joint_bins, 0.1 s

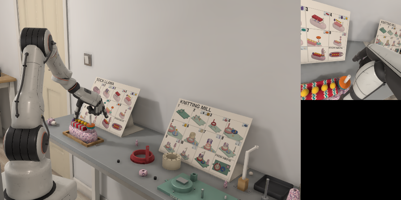R joints -25 24 100 -65 57 104, 695 164 973, 21 13 -97, 55 -84 1, 98, tips 22 -14 175, 22 148 176, 9 62 105, -14 57 94, -31 56 85. Torso joints 520. Base. Camera -669 -732 1552, 89 36 -29, 39 -92 3

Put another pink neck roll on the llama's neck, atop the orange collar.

137 120 137 132 113 117 148 128 131 127 128 125 127 128 128 128 128 128 128 128 128 128 128 128 128 128
